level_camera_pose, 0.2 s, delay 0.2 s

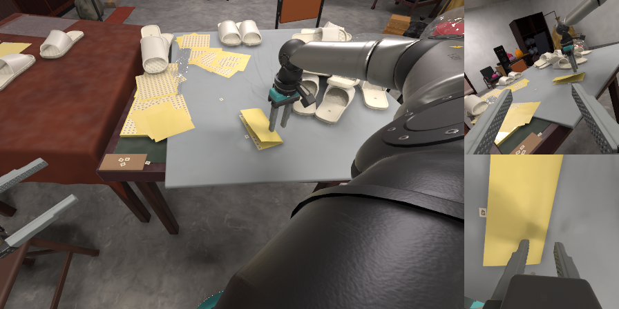R 144 488 498, 0 100 0, 90 0 43, 33. L -307 325 191, 66 0 75, 72 29 -63, 80. Camera 530, 0 79 62, 100 0 0
R536622374500600500590500543033 L423581298566500575572529437080

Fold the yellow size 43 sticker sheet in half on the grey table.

R533623372500600500594500534033
